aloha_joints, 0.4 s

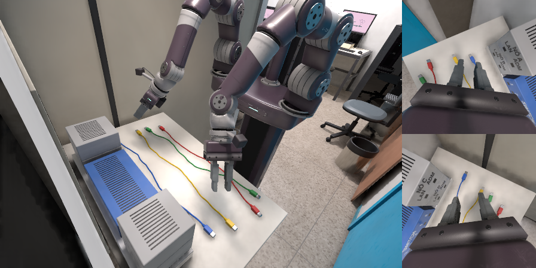R joints -11 15 43 94 107 -31 128, 484 -221 954, 35 -44 -83, -78 -62 -1, 43. L joints -12 9 56 83 115 -35 123, 483 221 952, 33 47 -82, 82 -57 0, 26. Torso joints 733. Base. Camera 773 397 1377, -57 -54 -61, -74 66 11
[-0.203, 0.155, 0.985, 1.445, 2.001, -0.613, 2.148, 0.28, -0.187, 0.262, 0.756, 1.639, 1.864, -0.542, 2.241, 0.46, 0.733, 0.000, 0.000, 0.000]

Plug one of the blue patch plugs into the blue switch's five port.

[-0.231, 0.427, 0.882, 1.233, 2.197, -0.773, 2.210, 0.28, -0.152, 0.497, 0.675, 1.454, 2.007, -0.619, 2.225, 0.46, 0.733, 0.000, 0.000, 0.000]
